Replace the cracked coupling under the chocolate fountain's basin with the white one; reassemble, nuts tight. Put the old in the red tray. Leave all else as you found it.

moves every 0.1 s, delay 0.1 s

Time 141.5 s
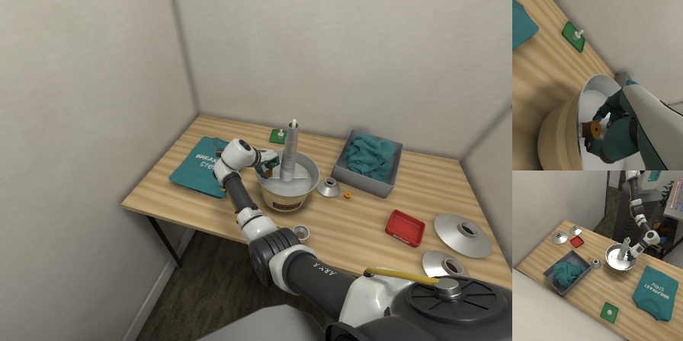C546 R513650396535594502530487594011t515528624i516564625m506543570r491540562l479539556e514617297 E477546

R499498496500449493500m500500497r500500497l500500498
R500498495501449493500m500500497r500500497l500500498
R501499495503449493500
R502499496504450494500m500500497r499501498l500501498
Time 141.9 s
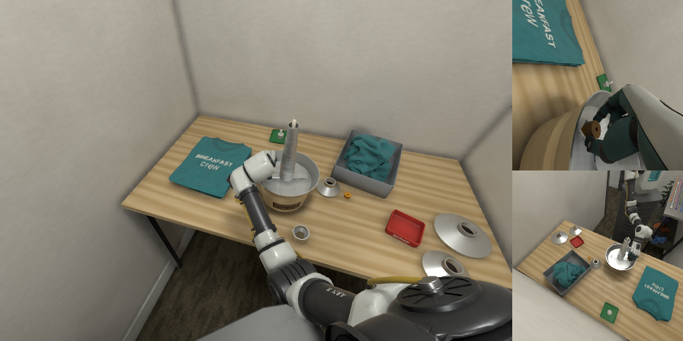C546 R513650396535590524469487594011t515528624i516564625m506543567r491540559l479540554e522625288 E477546

R502498496504453495500
R502498497504460496500t500511497i501489497r500500499
R501498498503473498500t500502500i500498500m500500501r501499501l500499501
R500498499500493500500t500498500i500502500m500500502
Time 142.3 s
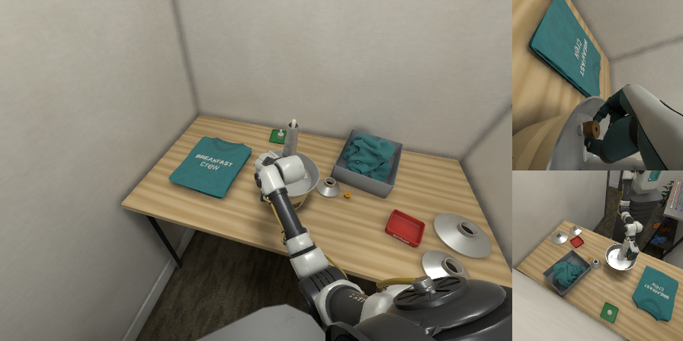C546 R513650395518586548419486556012t516527624i515565625m506543565r490540558l479540552e541628286 E477546

R499498501497517502500t499496500i500503500r500500501
R497498502496535504500t499496500i500503500
R496499502496545505500i500502500
R497499502496549505500i500502500m500500502r500500502l500500502
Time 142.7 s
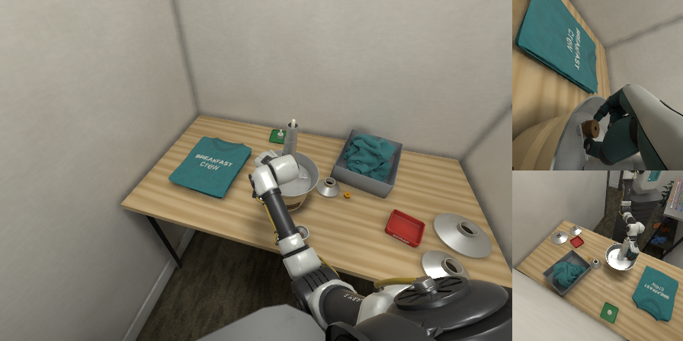C546 R513650396527589538439486578017t515524624i515568625m506543567r491540559l478539553e534628285 E477546

R498498503497551506500i500502500m500500505r500500503l500500503
R499498503499553506500m500500506r500500504l500500503
R500498503500554506500m500500502r499501503l501500504
R500498502501554506500t500503500i500496500m500500503r499501504l501500504
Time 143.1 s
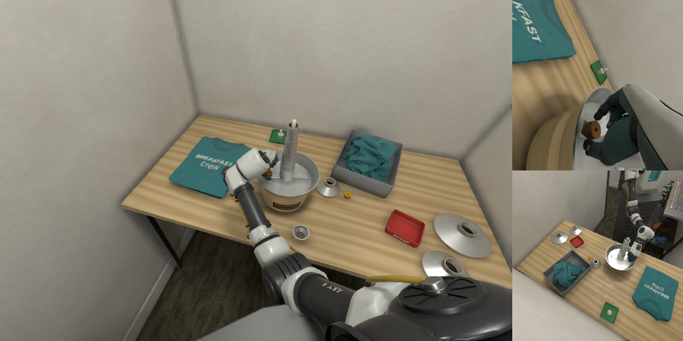C546 R513650396536593511505487599019t515523624i516571626m506543572r491540562l478539556e519623291 E477546

R501497501503551505500t500505500i500495500
R501497500504547504500i500495500r500500502l500500501
R501496499503537503500t500501500i500499500
R501496499502521502500t501506499i500494498m500501500r500500499l500500499
